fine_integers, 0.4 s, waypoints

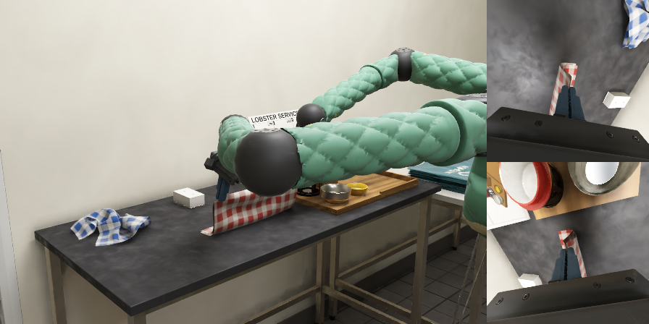R 682 203 119, 32 0 -95, -95 0 -32, 2. L 683 501 120, 31 0 -95, 95 0 31, 2. Base. Camera -408 1362 583, 73 -63 -25, -66 -75 -1
68246,20330,11944,-20448,20473,-3301,196,68266,50086,12013,20503,20520,3317,186,0,0,0

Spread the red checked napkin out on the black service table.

62902,20331,7586,-19188,19198,-5232,0,63011,50101,7666,19162,19227,5222,0,-10,4,1
